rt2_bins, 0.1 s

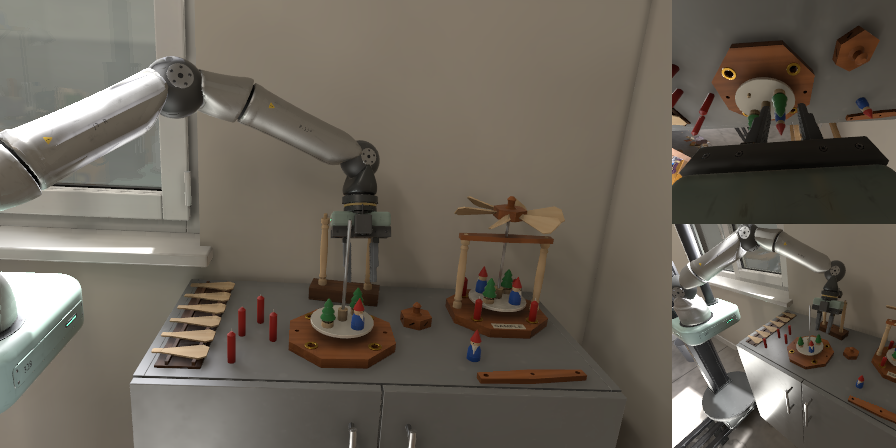R 625 245 111, 3 -38 -92, 100 5 2, 37. Camera 521 -693 492, 5 96 -29, 100 -4 5

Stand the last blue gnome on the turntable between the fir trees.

0 141 134 130 126 126 153 170
